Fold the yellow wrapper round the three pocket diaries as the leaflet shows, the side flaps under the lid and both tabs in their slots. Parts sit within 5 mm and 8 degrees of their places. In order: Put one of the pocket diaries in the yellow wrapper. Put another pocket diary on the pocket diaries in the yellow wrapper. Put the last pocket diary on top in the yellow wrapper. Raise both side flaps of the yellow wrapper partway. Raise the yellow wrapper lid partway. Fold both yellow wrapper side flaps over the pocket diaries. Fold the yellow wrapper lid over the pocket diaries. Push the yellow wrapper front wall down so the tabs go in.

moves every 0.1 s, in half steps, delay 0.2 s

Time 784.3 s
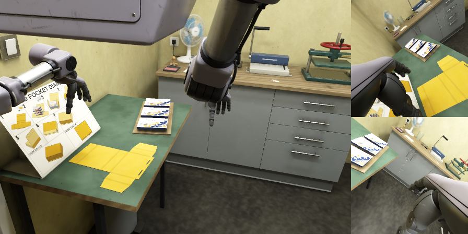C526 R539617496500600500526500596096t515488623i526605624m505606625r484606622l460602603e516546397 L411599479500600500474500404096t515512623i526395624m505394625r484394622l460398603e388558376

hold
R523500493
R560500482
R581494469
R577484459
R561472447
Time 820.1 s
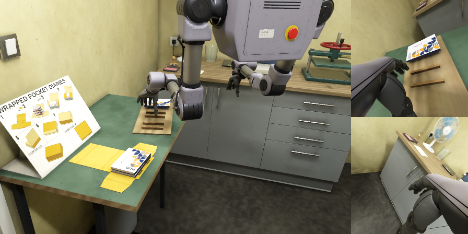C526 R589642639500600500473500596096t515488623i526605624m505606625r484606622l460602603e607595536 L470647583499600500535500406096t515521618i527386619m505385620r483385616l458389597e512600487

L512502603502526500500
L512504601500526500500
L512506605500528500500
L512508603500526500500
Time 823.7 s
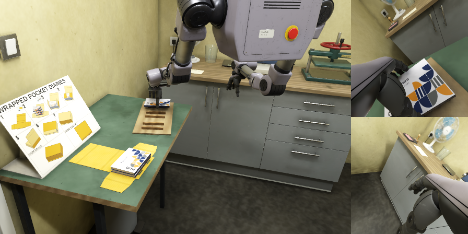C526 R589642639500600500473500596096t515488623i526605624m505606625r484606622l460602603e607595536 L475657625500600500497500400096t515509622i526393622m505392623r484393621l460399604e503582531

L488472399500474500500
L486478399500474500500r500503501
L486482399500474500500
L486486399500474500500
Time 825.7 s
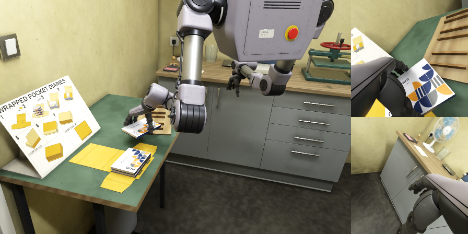C526 R589642639500600500473500596096t515488623i526605624m505606625r484606622l460602603e607595536 L463646521500600500578500437096t515509622i526393622m505392623r484393622l460399604e508585429

L488512401498476500500i500506502r500503500
L488516399500474500500i500506502r499502501
L486520401500474500500i500506502r499502501
L488522409500476500500t500489502i500507502r499502501
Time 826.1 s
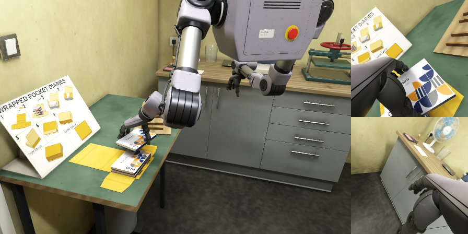C526 R589642639500600500473500596096t515488623i526605624m505606625r484606622l460602603e607595536 L460649496500600500589500455096t516509622i526393623m505392623r484393621l460399604e500566411

L492514445500486500500i500507502r500504501
L497506480i500507502r500504501
Li500507502r500504501
hold
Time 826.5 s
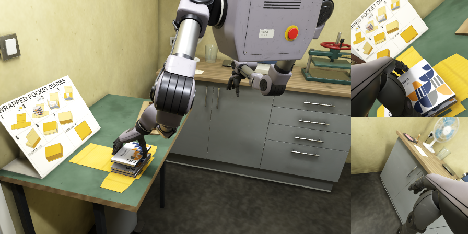C526 R589642639500600500473500596096t515488623i526605624m505606625r484606622l460602603e607595536 L458652480500600500595500467096t515509622i526393623m505392623r484393622l460399604e497559406

L500500500
L500512502500498500500
L500524502
L502522500500498500500
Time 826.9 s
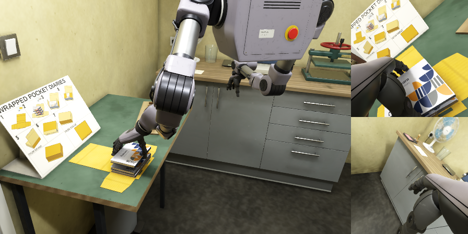C526 R589642639500600500473500596096t515488623i526605624m505606625r484606622l460602603e607595536 L458653480500600500595500468096t515509622i526393623m505392623r484393622l460399604e498560407

L500516500t500492502i500505502r500502501
Lt500497501i500502501m500501500r500501500
Lt500500499i500499500m500499500r500499500
Lt500500499i500499499m500499499r500499499l500499500
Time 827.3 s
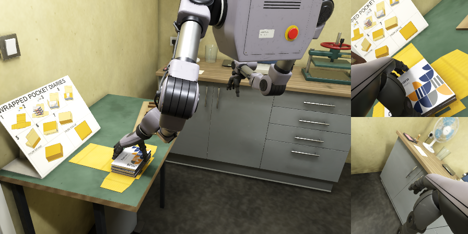C526 R589642639500600500473500596096t515488623i526605624m505606625r484606622l460602603e607595536 L458657480500600500595500469096t515510622i526393623m505392623r484393622l460399604e500563408

Lt500501499i500499499m500498499r500499499l500499499
Li500499499m500498499r500499499l500498499
Lt500503499i500498498m500497498r500497499l499496498
Lt500502499i500498499m500498499
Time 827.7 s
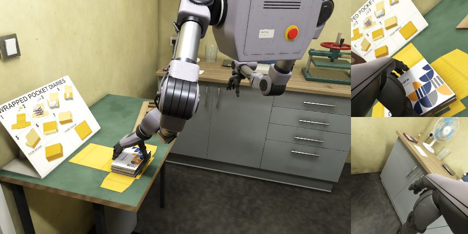C526 R589642639500600500473500596096t515488623i526605624m505606625r484606622l460602603e607595536 L458657481500600500595500469096t515511621i526391622m505391623r484392621l461400604e501563408

Lt500504499m500498499r500497498l499496497
Lt500505499i500498500m500497500r500495497l499494496
Lt500505498i500498499l499494496
Lt500504498i500498499m500498499r500497498
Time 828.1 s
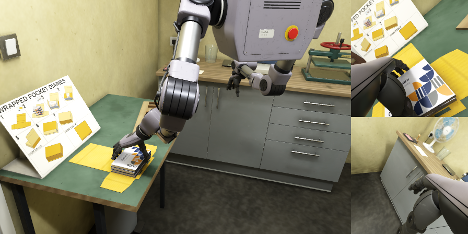C526 R589642639500600500473500596096t515488623i526605624m505606625r484606622l460602603e607595536 L458657481500600500595500469096t515514620i527389621m505389621r483389620l460397602e500563408

Lt500503499i500498499l499497498
L500498500t500503499i500498499m500498499
L500484500l500499499
L500464500m500499500
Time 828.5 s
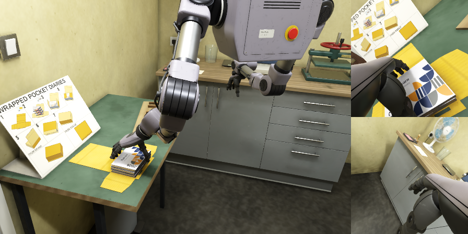C526 R589642639500600500473500596096t515488623i526605624m505606625r484606622l460602603e607595536 L458657481500600500595500469096t515519618i527387620m505386620r483385617l459391598e500563408

L500444498l500499499
L500440500
L500460500
L500488502
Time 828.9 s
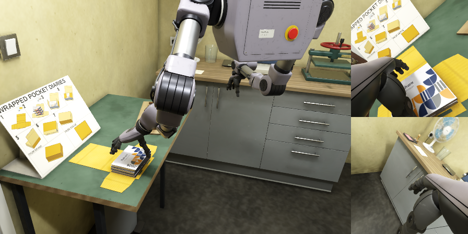C526 R589642639500600500473500596096t515488623i526605624m505606625r484606622l460602603e607595536 L458650480500600500595500469096t515521618i527386619m505385620r483385617l459392599e497557406

hold
L500500500
hold
Lt500499501i500501501m500507501r500501500
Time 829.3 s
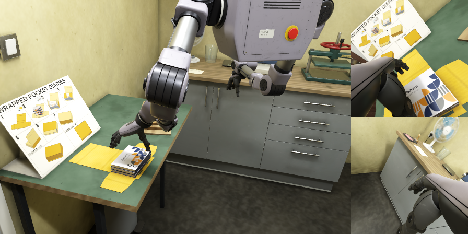C526 R589642639500600500473500596096t515488623i526605624m505606625r484606622l460602603e607595536 L458645481500600500595500469096t515521618i527386619m505385620r483385617l459392599e493554404

Lt500496502i499504503m500533499r502523503l501504502
Lt500493504i499508505m500559481r505559490l507533507
Lt500492504i499508504m500560460r505568465l513564489
Li499506503m500537461r503548449l512562461
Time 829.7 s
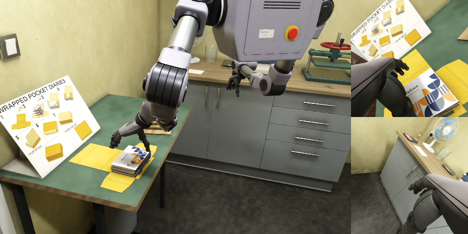C526 R589642639500600500473500596096t515488623i526605624m505606625r484606622l460602603e607595536 L458645481500600500595500469096t515520619i527386620m505395621r483390618l459393600e493553404

Lr501519462l507536455
Lt500499501m500503492r500504484l501508470
Lm500502494r500501494
Lm500501495r500500496l500499496
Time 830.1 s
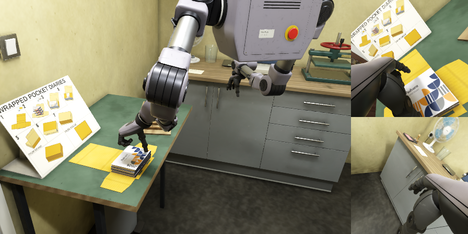C526 R589642639500600500473500596096t515488623i526605624m505606625r484606622l460602603e607595536 L458645480500600500595500469073t515513623i526394624m505455581r489459573l473463571e493553404

Rm500497500
Rm500480498r501487501l501497502
Rm500453483r503461494l505476506
Ri500499500m500444459r505439468l512445493
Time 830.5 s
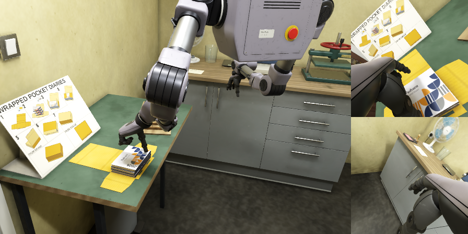C526 R589642639500600500473500596096t515488623i526605624m505604625r484606622l460602603e607595536 L458645481500600500595500469072t515512623i526395625m505456574r489460566l473462560e493553404

Rm500460454r504449450l512440464
Rm500484467r501474452l507462452
Rl501490465
Rm500499495r500500491l500500488
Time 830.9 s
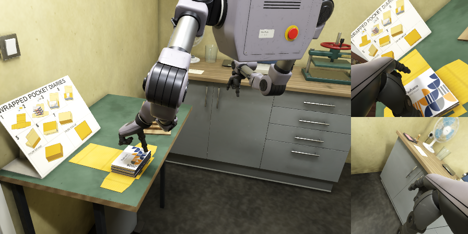C526 R589642639500600500473500596073t515488623i526604625m505547589r489545593l472548597e607595536 L458645480500600500595500469072t515512623i526395625m505456574r489460566l473462560e493553404

Rt500501500i500498501r500500498l500501496 Lt500495501i500501500
R498502486500488500500t500504501i499492501m500500499 L510500513500512500500t500491501i500504501
R496504468500472502500t500507501i499488501r500500499 L520500530502528500500t500489501i499507501
R496504458503464504500t500509501i499487500l500500499 L527502539502536500500t500489501i499509501
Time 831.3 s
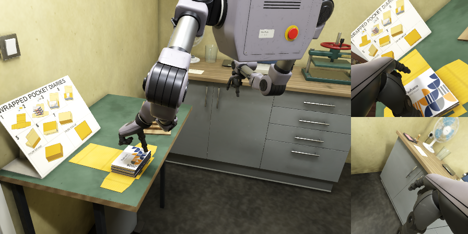C526 R589642639500600500473500596071t515488623i526604625m505543574r489540567l473537562e607595536 L458645481500600500595500469071t515511623i526395625m505456574r489460566l473462560e493553404

R494504456503462504500t500510501i499489495 L530502540502538500500t500489496i499510500
R494504454501460504500t500510498i499490491 L530502542504538499500t500489491i499510497
R494504456501462504500t500511493i499490487 L530502540504536499500t500489486i499510492
R494506456501462504500t500511488i499491488 L530502540504538499500t500490487i499510488
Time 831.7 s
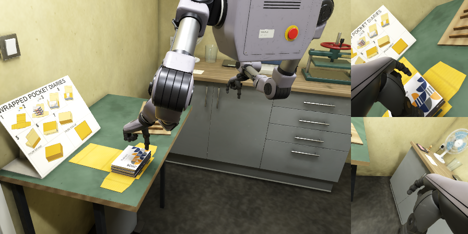C526 R588643629498600501447498585051t515499625i524586623m505544574r489540566l473538560e613598529 L464645489500600501583501444048t515495623i525408626m505456574r489460566l473462560e498557405

R494506456501462504500t500511486i499491493 L530500540504538499500t500490492i499510487
R494506456501460504500t500510490i499491497 L528500543502538500500t500489497i499510492
R494504458500462502500t500510495i499490500 L528502541502538500500t500493499i499510496
R494504456500462502500t500510499i499495500 L530502542504538499500t500495500i499510499
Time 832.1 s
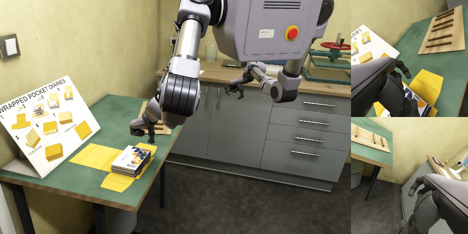C526 R586644621496600501427496569032t515512613i523575610m505544574r489540566l473538560e617599526 L470645497500600503566502425030t515483609i524420614m505456574r489460566l473462560e501561407

R492504455501460504500t500506500i500495500 L528500541502538500500i499506499
R494506456501460504500 L530500542502538500500t500499500i499505500
R494506458501462504500 L528500541502538500500i500503500
R494504456501462504500t500501500 L528502541502538500500t500499500
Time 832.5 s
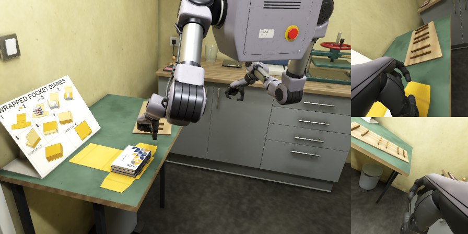C526 R585645611494600501411494544016t515524609i523567610m505544574r489540566l473538560e622599523 L476646507502600505542504409017t515476609i523432610m505456574r489460566l473462560e505567410

R494504456501462504500 L528502541502538500500t500497500
R494506456498460502500t500502500 L530500542504540499500t500500499i500502499
R494506456498462502500t500500499i500499499 L528500541504538499500t500501500i500501500
R492506457501462504500t500502498i500497498m500500499r500500499l500500499 L525502539502538500500t500501500
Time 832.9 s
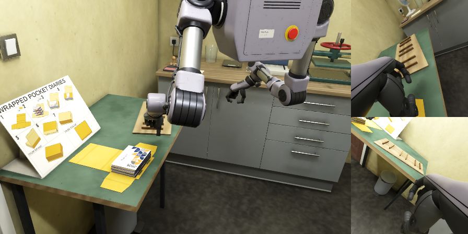C526 R583646602491600500402491517014t516525609i522564610m505544574r489540566l473538560e624600521 L482646516503600506514506401014t515474609i523435610m505456574r489460566l473462560e505573416

R492506457501462504500t500502500i500501500m500499500r500501500l500500499 L527502539500538500500t501497499i500503499m500500499r500500499l500500499
R492504457500462502500i500501501m500500501r500500501l500500501 L528502541502538500500t500498500i500499500
R494504458500462502500i500502501m500500501r500500501l500500501 L528502541502538500500t500498500m500501500r500500501l500501500
R496504470500474502500 L528502541502538500500m500500501r500500501l500500501
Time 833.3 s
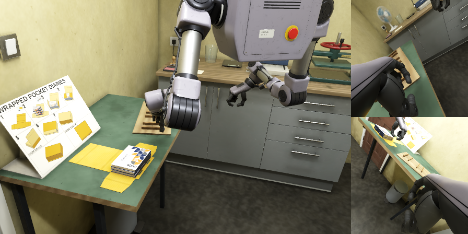C526 R582647592489599498401489487011t516527608i522563608m505544574r489540565l473538559e623600520 L489647525504600507485508401013t516474608i522436609m505456574r489460566l473462559e503580423

R499502490498490500500 L528502541502538498500
R500500500 L528502541502538498500
L526502541502538500500
R500500500500500500500 L528502541500536500500
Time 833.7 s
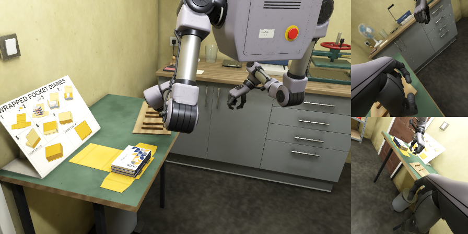C526 R581648585488599496406488468011t516528609i523565609m505544575r489540566l473538560e621600519 L495647534507599508457510410011t516472608i523435609m505457574r489460566l473463560e503587434

L528502541500536500500
L528500543502538500500
L528502543502538500500
L530502540502538500500
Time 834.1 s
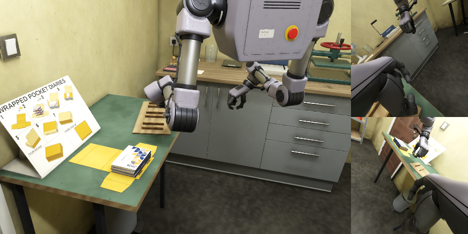C526 R581648585489599496406488468011t516528609i523565609m505544575r489540566l473538560e621600520 L502647543508599507434511426011t516472608i523435609m505456575r489460566l473462560e505595448

L530500540502538500500
L518500530502526500500
L508500513
R500500498
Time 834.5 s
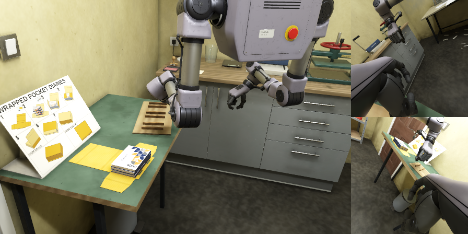C526 R581648586489599496406488468011t516528609i523565609m505544575r489540566l473538560e621600520 L508648552510599506415512448011t516472608i523435609m505456575r489460566l473462560e510599465

hold
hold
B499502504
B498506513
